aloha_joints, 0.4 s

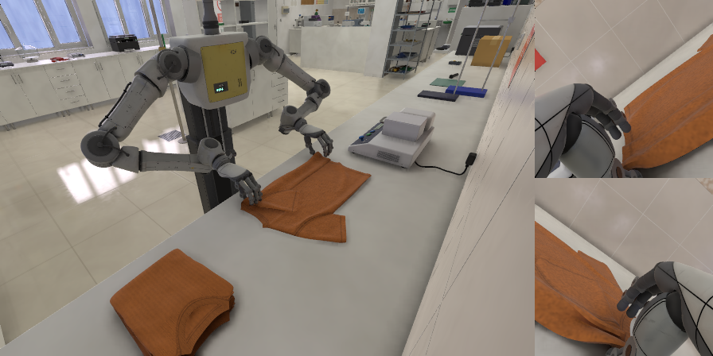R joints 18 62 -67 125 -32 -63 98, 526 -246 31, 47 2 -88, 88 3 47, 48, tips 13 18 134, 24 83 135, 6 83 136, -11 84 131. L joints 28 52 -81 127 -31 -82 99, 513 174 31, 46 2 -89, -89 -3 -46, 49, tips 13 -18 134, 25 -83 135, 7 -83 135, -11 -83 131. Torso joints 814. Base. Camera 1075 -676 571, -61 57 -55, 70 71 -4
[0.494, 0.906, -1.406, 2.214, -0.533, -1.430, 1.720, 0.47, 0.013, -0.018, 0.134, 0.025, -0.083, 0.135, 0.007, -0.083, 0.135, -0.011, -0.083, 0.131, 0.312, 1.082, -1.173, 2.182, -0.550, -1.091, 1.705, 0.47, 0.013, 0.018, 0.134, 0.024, 0.083, 0.135, 0.006, 0.083, 0.136, -0.011, 0.084, 0.131, 0.814, 0.000, 0.000, 0.000]

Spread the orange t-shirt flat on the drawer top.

[0.495, 0.913, -1.399, 2.240, -0.518, -1.442, 1.709, 0.47, 0.013, -0.018, 0.134, 0.025, -0.084, 0.135, 0.007, -0.083, 0.135, -0.011, -0.083, 0.131, 0.316, 1.091, -1.173, 2.207, -0.528, -1.108, 1.687, 0.49, 0.013, 0.017, 0.134, 0.024, 0.083, 0.135, 0.006, 0.083, 0.136, -0.012, 0.084, 0.131, 0.814, 0.000, 0.000, 0.000]
